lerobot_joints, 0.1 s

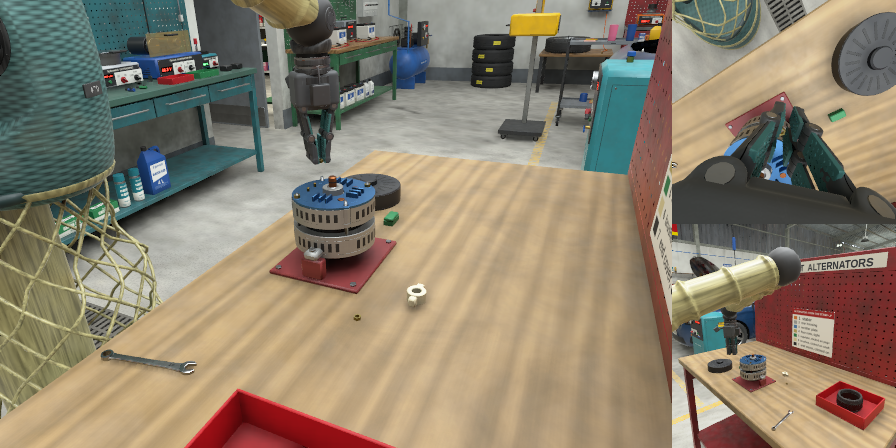R joints 116 35 59 112 -76 -68 -45, 680 -95 172, 1 0 -100, 92 39 0, 9. Torso joints 702. Camera 802 -954 424, -10 90 -42, 100 9 -4
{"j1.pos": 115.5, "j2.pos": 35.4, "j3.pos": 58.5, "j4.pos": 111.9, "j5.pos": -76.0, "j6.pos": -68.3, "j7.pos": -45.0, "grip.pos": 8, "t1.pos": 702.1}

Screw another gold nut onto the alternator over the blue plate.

{"j1.pos": 115.1, "j2.pos": 38.5, "j3.pos": 60.0, "j4.pos": 112.5, "j5.pos": -76.8, "j6.pos": -70.4, "j7.pos": -70.0, "grip.pos": 6, "t1.pos": 703.4}
